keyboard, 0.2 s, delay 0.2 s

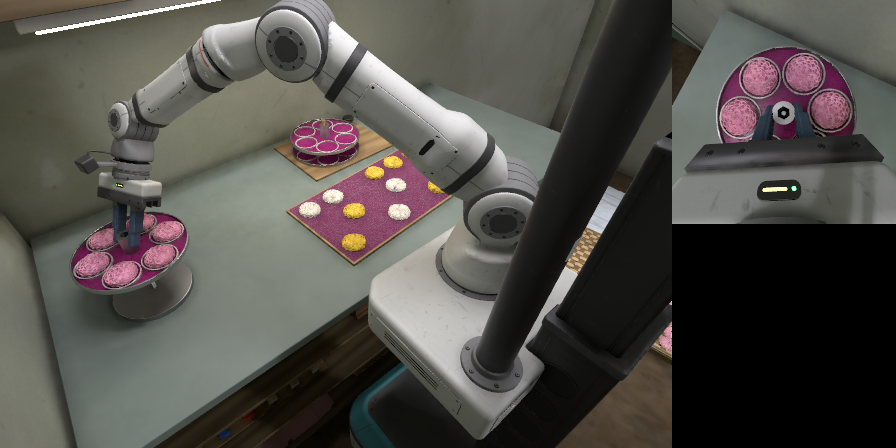R -432 508 544, -21 84 -50, -93 -1 37, 27. Base. Camera 1469, -3 67 74, 100 4 0

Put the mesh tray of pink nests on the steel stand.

> f25 s1 x27
